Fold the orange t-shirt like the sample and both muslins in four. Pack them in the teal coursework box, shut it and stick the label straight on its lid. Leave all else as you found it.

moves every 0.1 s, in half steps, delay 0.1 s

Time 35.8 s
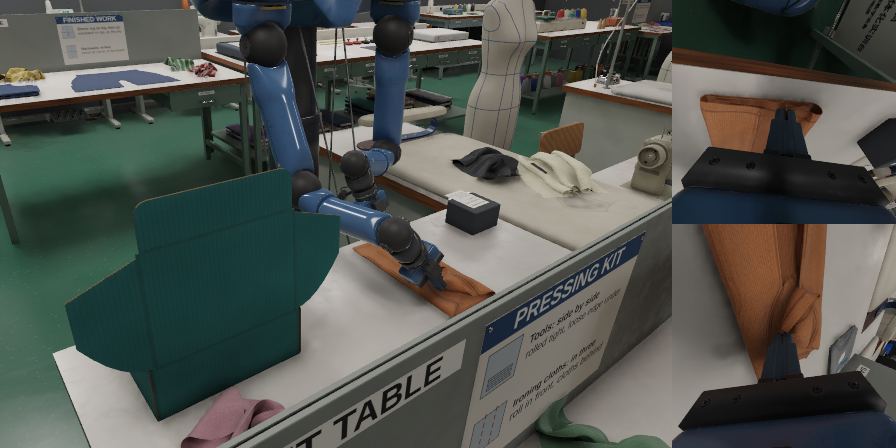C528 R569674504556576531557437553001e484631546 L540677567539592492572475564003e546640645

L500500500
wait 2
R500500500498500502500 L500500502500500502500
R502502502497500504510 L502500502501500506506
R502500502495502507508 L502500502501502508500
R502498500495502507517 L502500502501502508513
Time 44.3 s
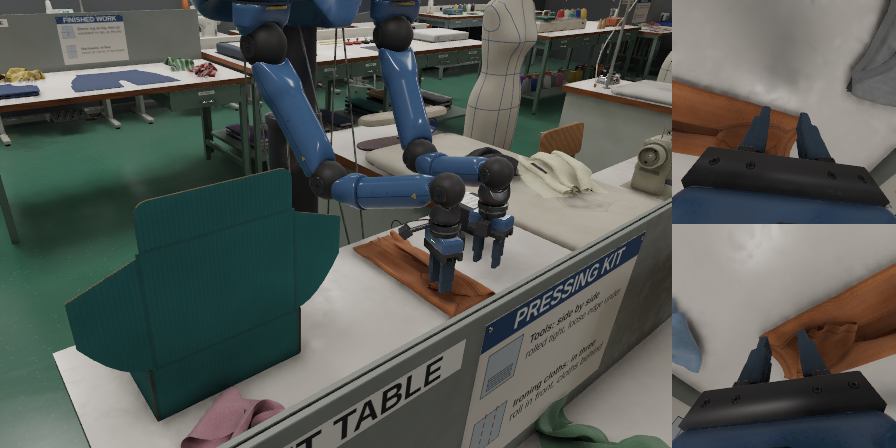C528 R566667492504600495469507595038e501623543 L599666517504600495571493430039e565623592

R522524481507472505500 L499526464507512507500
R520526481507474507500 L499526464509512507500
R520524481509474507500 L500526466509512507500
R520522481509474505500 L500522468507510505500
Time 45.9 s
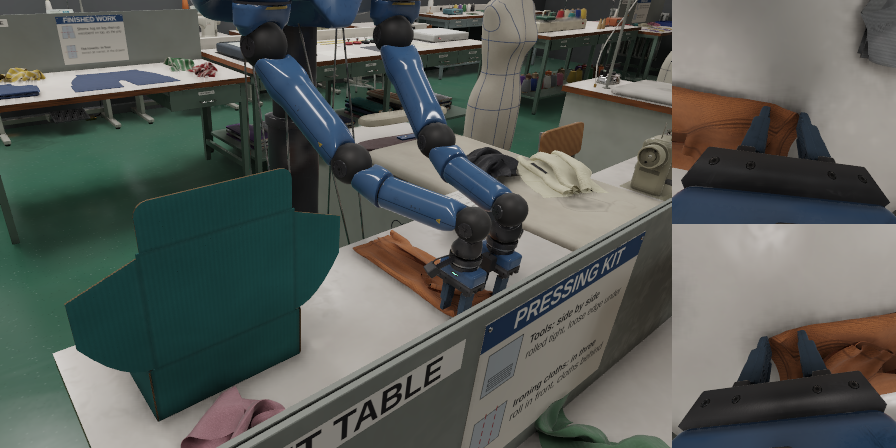C528 R574680486497600504440495580038e513608532 L599680505496600504560506421039e571606575

L500506500
R500506500500500500496 L500506500500500500496
R498506502502500502500 L498506502502500500500
R496506502502500502492 L496506502502500502492
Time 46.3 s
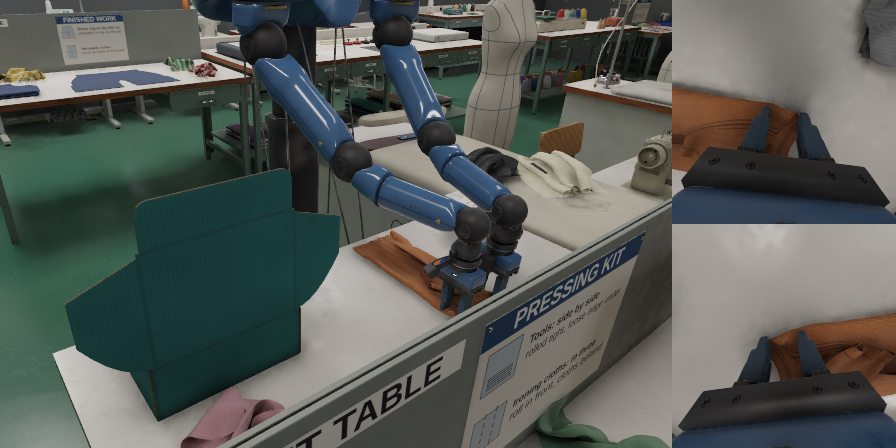C528 R574680486497600504440495580038e514607532 L599680505496600504560505421039e571605574

R496506502502500502500 L497506504502500502500
R497506504502500502496 L497506504502500502490
R497506504502500502500 L497506504502500502496
R495506505502500504496 L499506504502500502494
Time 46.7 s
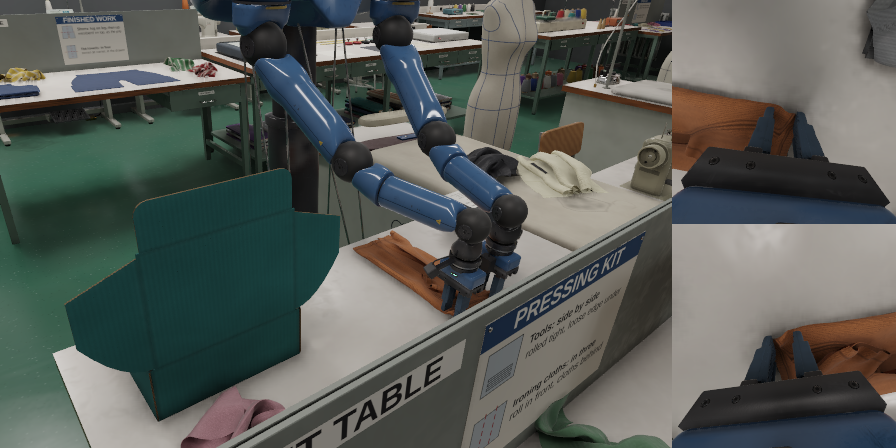C528 R574680486496600505440494580027e514607531 L598680505495600506560507421029e571605574

R495506505 L499506504502500502500
R497506504502500502496 L499506504502500502496
R495506505504500503500 L497506504502500502500
R495506505504500503495 L497506506504500501495
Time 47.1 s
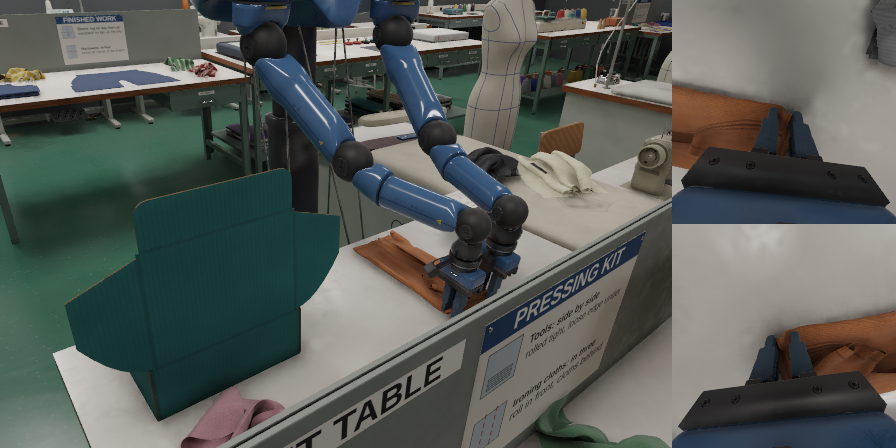C528 R573680487495600506440492580019e514606531 L598680506494600507560509421020e572605574

R495506505 L497506506
R495506505502500502495 L497508504502500502496
R495506505 L497506506502502504500
R495506505504500503497 L497506506502502504496
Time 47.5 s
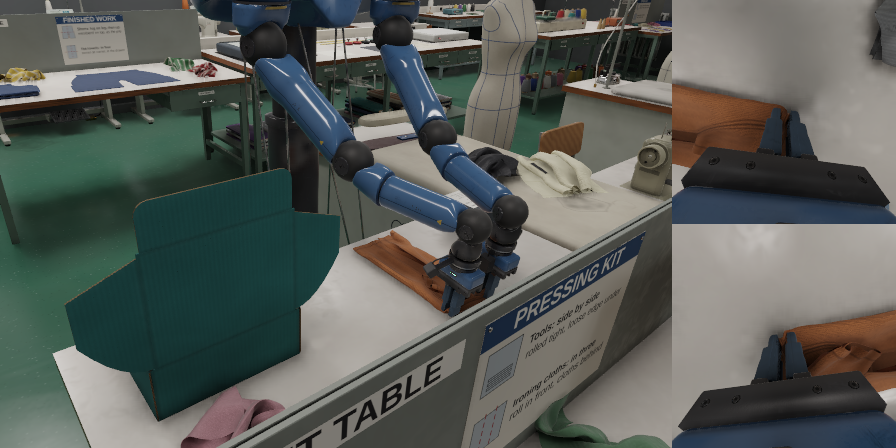C528 R572680488494599508440489579011e515606531 L597680507493599509560511421012e572604573

R495506505 L497508506504500501500
R497506504 L497508506
R497506504502500502500 L497508504502500502500
hold
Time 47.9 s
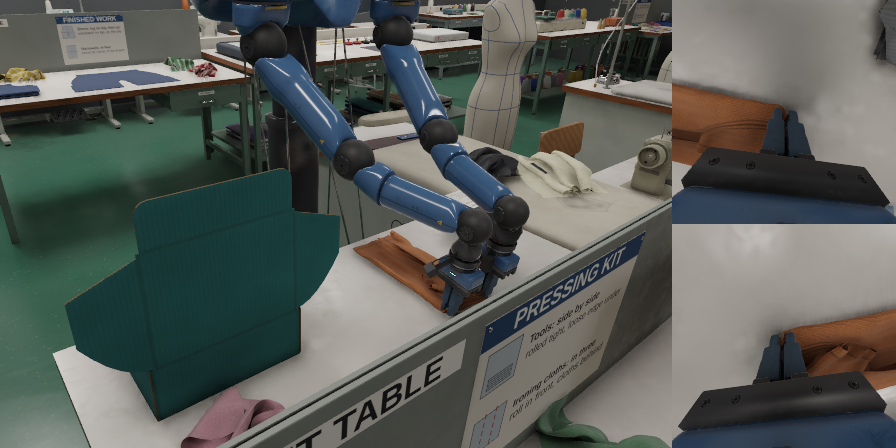C528 R572680488492599510440488579008e515605531 L597680507492599511560513421008e572603573

hold
L499506504
hold
hold
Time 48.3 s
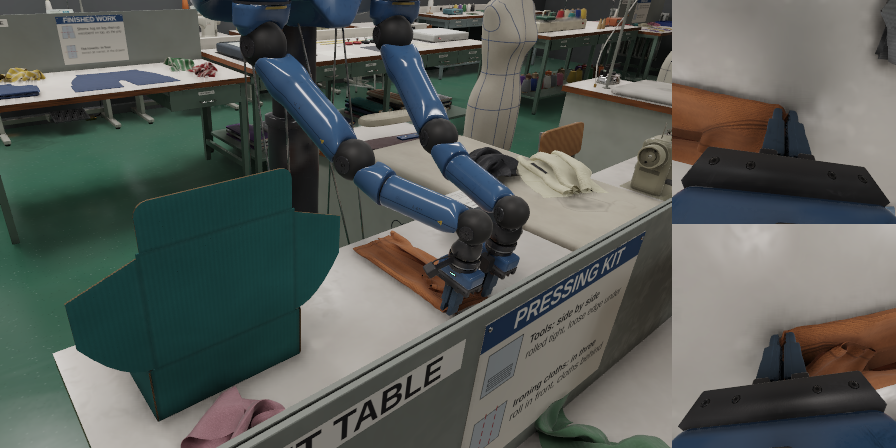C528 R572680489492599511440487579008e515605530 L597680507491599511559514421008e572603573

hold
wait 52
R497490504498500498500 L499492504498500498500
R495472507494500497500 L497474506495500495500
R490460513489500493500 L492460513489498491500
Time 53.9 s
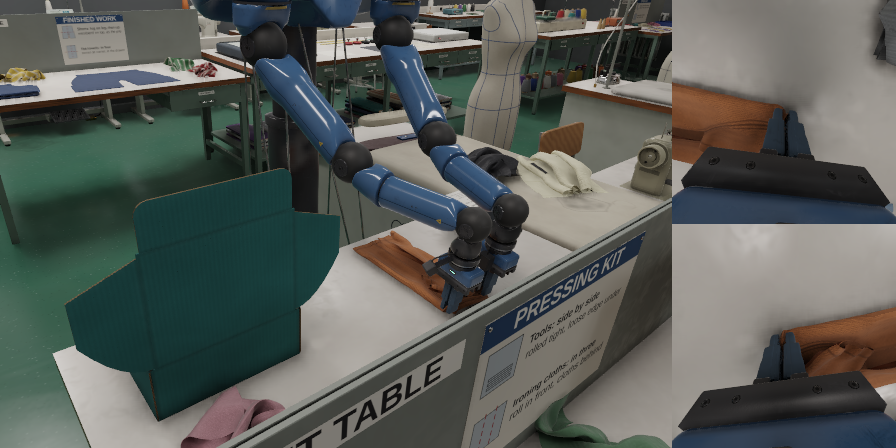C528 R572679489493599509440488579008e514607531 L597679508492599509560512421008e571605574

R484454520487500490500 L484452520485500492500
R481450525486500486500 L481450527485500490500
R477444529484500484500 L478444533482500486500
R470440536480500484500 L472440538478500487500
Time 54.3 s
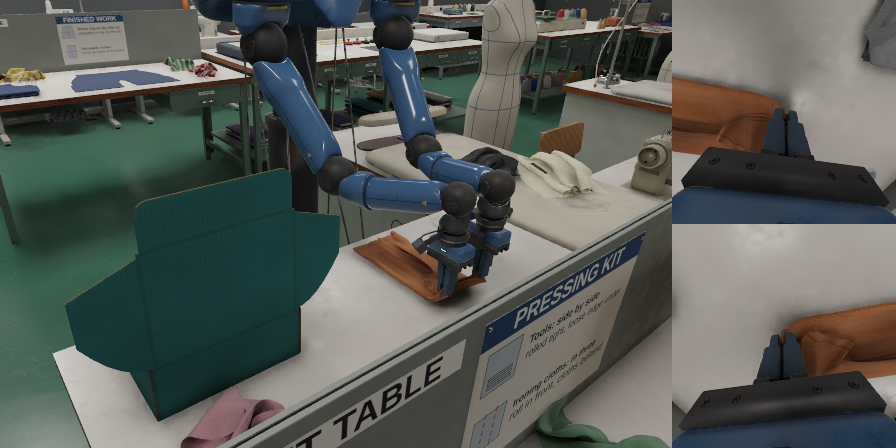C528 R569668493502600499440502580008e505619540 L594668512500600498560498420007e566618585

R466436547478500483500 L466436547476500485500
R460432553477500479500 L460434553474500483500
R455432558477500479500 L457434560474500483500
R451436563477500481500 L453438562474500483495
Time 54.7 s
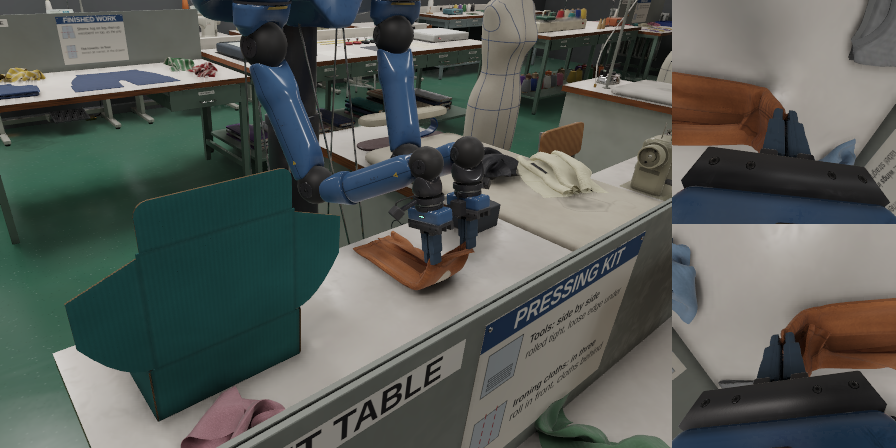C528 R561654503517597482442525577007e492630552 L586654522512597479559476423007e557630601

R452446565475498479500 L452446565474502483500
R450456567475498479495 L452456566476502483500
R448474569477500481500 L450474569476500483500
R448496567480500482500 L448496569476500485500
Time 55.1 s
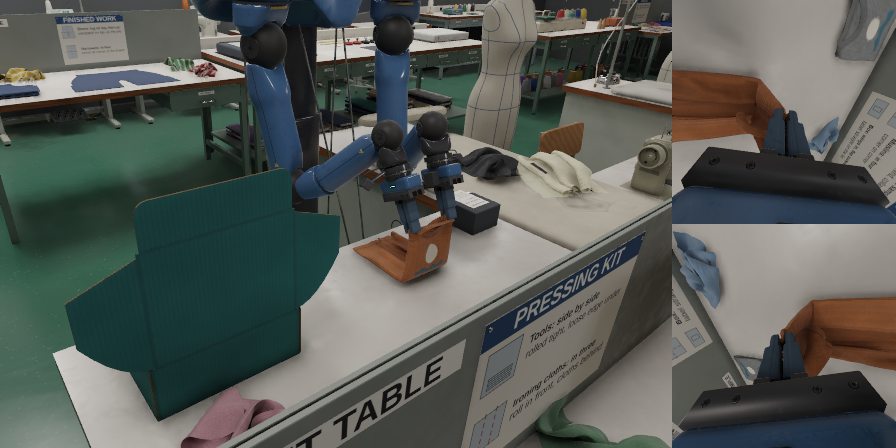C528 R550643518532588465447547570007e476638565 L576643537524589460553454429005e549637620

R450518567482498482500 L450518567478502485500
R454534564482498484500 L454534564480502486500
R455546558484498486500 L457546560480502488500
R458554554486498486500 L460554553483502490500
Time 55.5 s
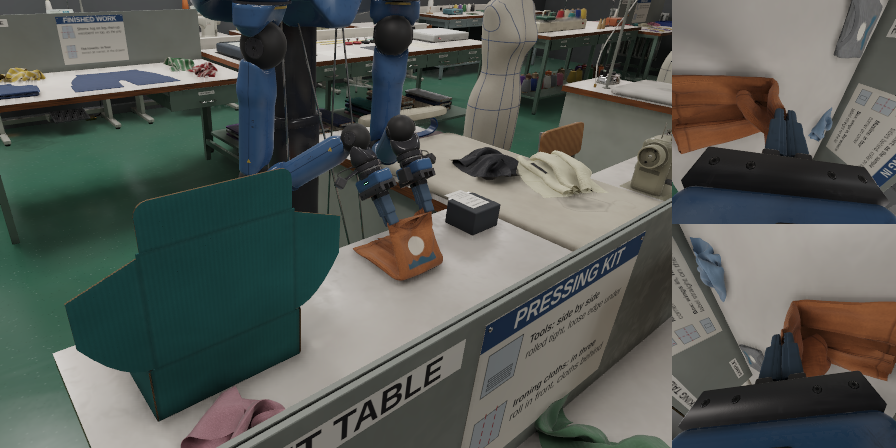C528 R540648532543578454453563562004e450639577 L565648551533578447547438438004e544639650

R464560549486498488500 L464560549485502492500
R467564544486498488500 L467564544485502492500
R470562538488498487500 L473562540485502492500
R474558533491498489500 L476558535487502492500
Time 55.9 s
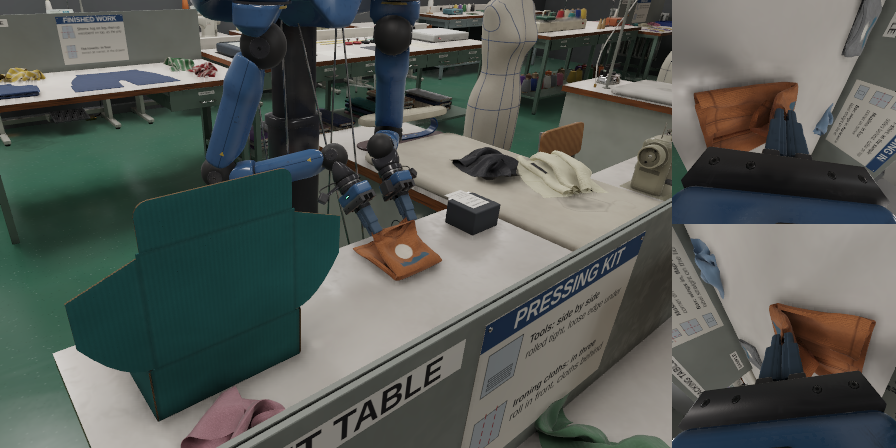C528 R532661542551568447459573554004e425633576 L557661562537568437541427445004e550633674

R481550527493498493500 L481550527489502493500
R486540518493498495500 L486542520491502495500
R493524509496500497500 L493526511
R499510504 L497510504498500500500
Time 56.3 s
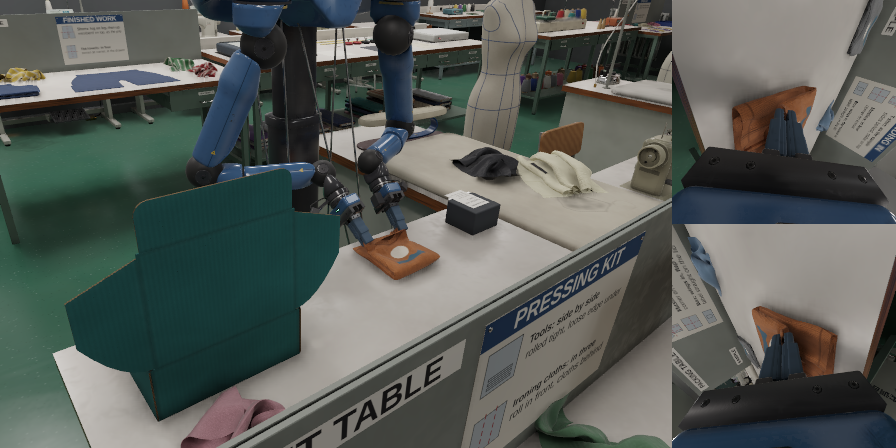C528 R528671548555562444462579549004e417629568 L553671567539562431537422450004e560629681

hold
hold
hold
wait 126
R493498507509500505500 L497500508507500505500
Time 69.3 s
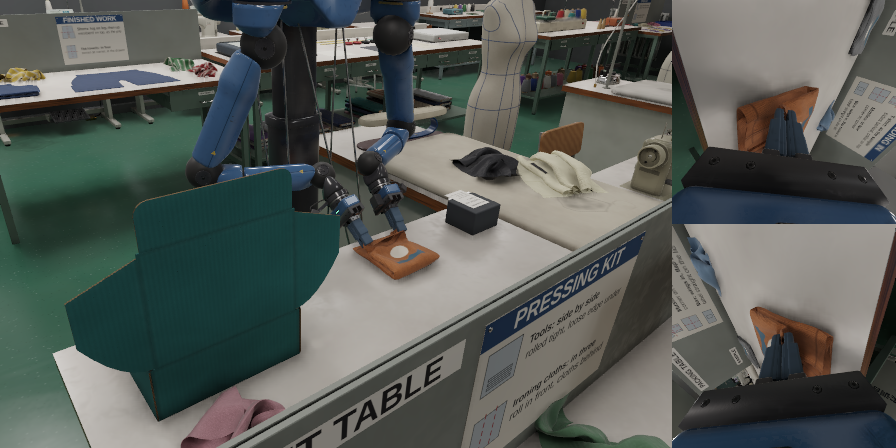C528 R528672548555561443463579549004e417629567 L553672567539562431537421451004e561628681

R488498514515500510500 L492500517515500510500
R488500514513500510500 L492500515513500508500
R491502509509500507500 L493500511509500507500
R493502507507500505500 L495500509509500505500
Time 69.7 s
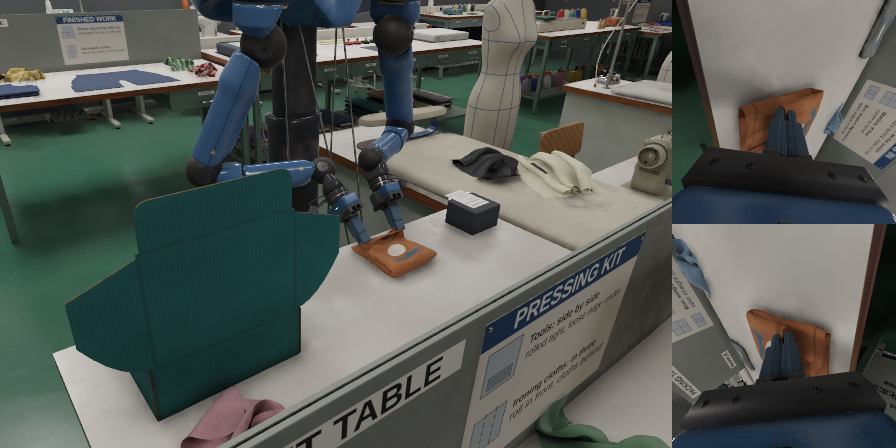C528 R526671550552569449459572555004e417629568 L552672570535568436541427445004e560628681

R493500507507500505510 L495500509509500505510
R495498505504500503505 L497500504504500503506
hold
hold
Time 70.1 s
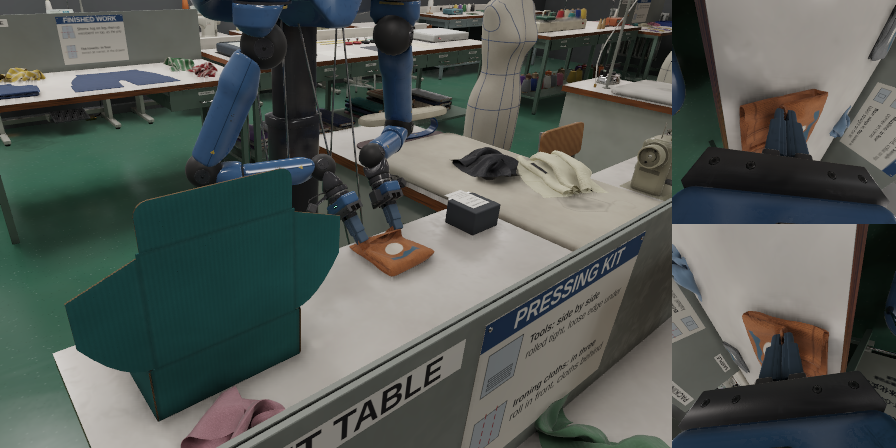C528 R525672551549573452456568558011e416629568 L550672571532573440544432441011e560628681

hold
hold
hold
hold
hold
